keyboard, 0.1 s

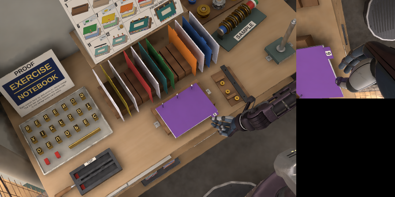R 135 1342 447, -92 27 30, 20 95 -23, 14, tips 13 26 104, 20 52 105, 5 53 105, -8 34 55, -18 33 50. Base. Camera 1413, -8 92 38, 100 9 0

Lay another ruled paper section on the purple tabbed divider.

> a5 r8 w3 k1 e2 j1
